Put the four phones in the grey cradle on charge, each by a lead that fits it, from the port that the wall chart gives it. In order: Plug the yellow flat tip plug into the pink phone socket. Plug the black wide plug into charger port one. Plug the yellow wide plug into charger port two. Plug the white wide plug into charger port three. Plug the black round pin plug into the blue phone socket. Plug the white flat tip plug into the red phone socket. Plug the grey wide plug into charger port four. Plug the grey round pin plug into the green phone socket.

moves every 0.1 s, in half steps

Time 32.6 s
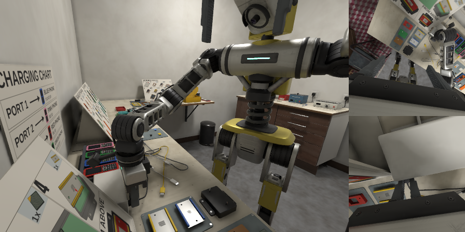C517 R473589336502600501456500590015e495531404 L526487323500600500427500568110e596444315

R478500491
R484500494
R490500496
R497500500
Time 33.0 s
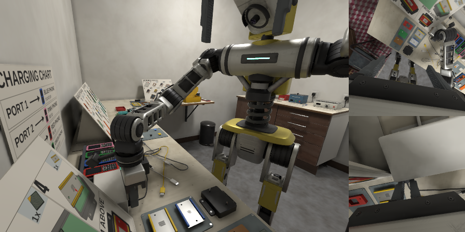C517 R473589336501600500456500590015e496530404 L526487323500600500427500568110e596444315

R499500501
hold
hold
R499500501501500501511
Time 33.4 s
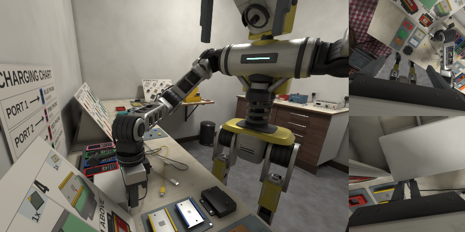C517 R473589336500600500456501590015e495531405 L526487323500600500427500568110e596444314

hold
hold
hold
R501496499
R501482499
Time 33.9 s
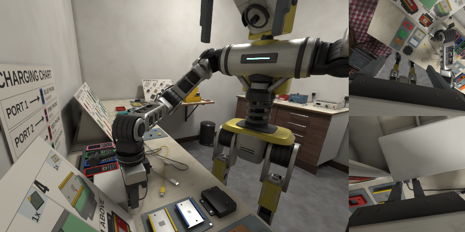C517 R473589336500600500456500590026e495531405 L526487323500600500427500568110e596444314

R501466501500496500500e486490506
R509462511500476500500
R520468520500454500500
R530484527501438499500
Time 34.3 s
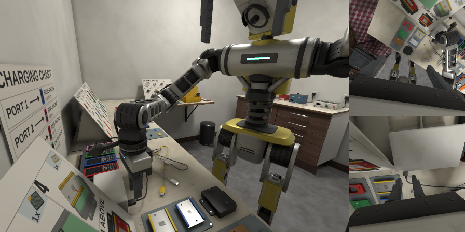C517 R476581338499600500441500581026e492531409 L526487323500600500427500568110e596444314

R534498531501430499500
R534506533500426500500
R534508533499426499500
R534508533501426499500
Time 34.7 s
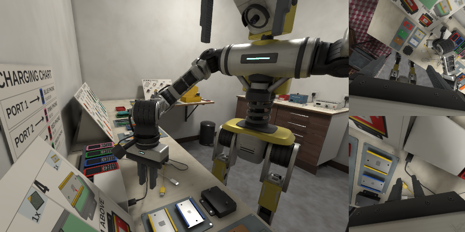C517 R483582346500600499407500538026e489533418 L526487323500600500427500568110e596444314

R536510535501430499500
R537516536501454499500
R537522533500478500500
R524518521e497506521
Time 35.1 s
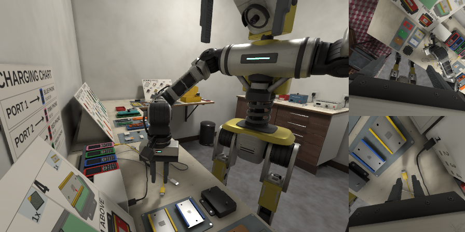C517 R491585353500600500400500502026e488536425 L526487323500600500427500568110e596444314

R509508511e496500507
R501500501
hold
hold
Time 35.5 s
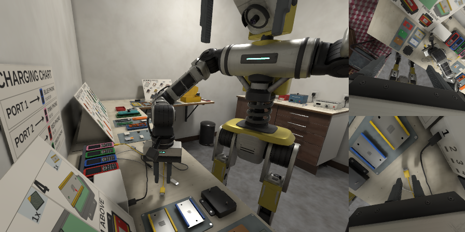C517 R492586354500600500400500502026e488536427 L526487323500600500427500568110e596445315

R500518500
R499536501501498499500
R500542503
R501538501500498500500
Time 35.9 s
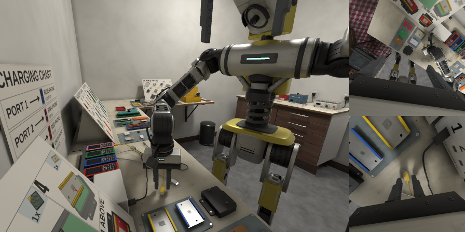C517 R492593355500600500400500501026e489537427 L526487323500600500427500568110e596445315

R501524499
hold
R500500500
hold
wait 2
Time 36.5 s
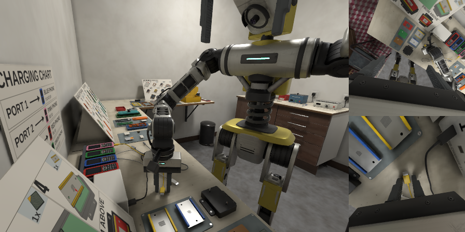C517 R492595355500600500400500501026e490538427 L526487323500600500427500568110e596445315

R500500500500500500474
hold
hold
hold
hold
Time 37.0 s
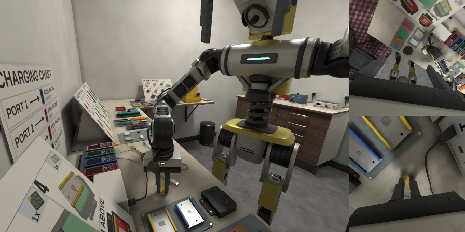C517 R492595355500600500400500501015e490538427 L526487323500600500427500568110e596445315

hold
R500480500
R497460500500504500500
R488448495500524500500
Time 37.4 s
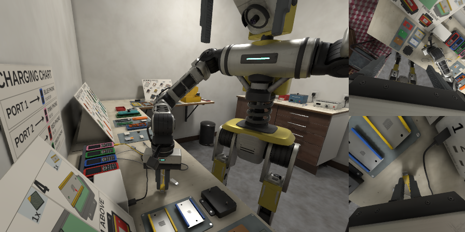C517 R492591355500600500400500502015e489537427 L526487323500600500427500568110e596445315

R481448491500548500500
R477466487500566500500
R472488486500576500500
R471500487500578500500
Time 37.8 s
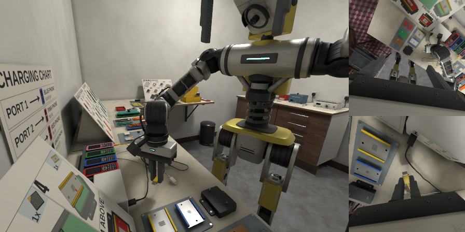C517 R487584352500600500411500546015e489537424 L526487323500600500427500568110e596445315

R469502486500578500500
R465506485500578500500
R464510484499570501500
R458520481499544501500
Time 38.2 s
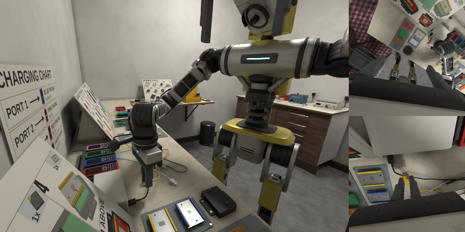C517 R480585349500600500450500587015e492538420 L526487323500600500427500568110e596445315

R456528480
R471520485500502500500
R487508494
hold
